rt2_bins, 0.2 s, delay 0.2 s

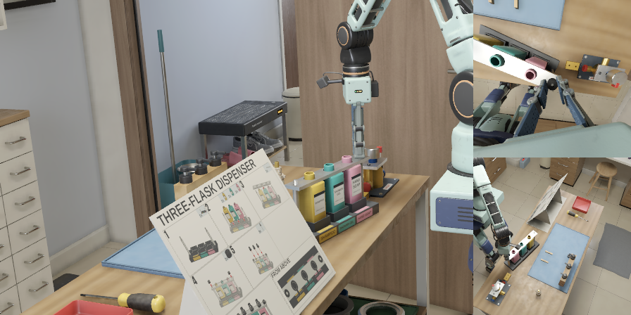R 383 -257 166, 0 -1 -100, 42 -91 1, 24. Base. Camera -252 1525 694, 46 -84 -27, -88 -46 -8

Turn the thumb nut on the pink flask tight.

0 128 128 128 130 128 38 255 128 128 128
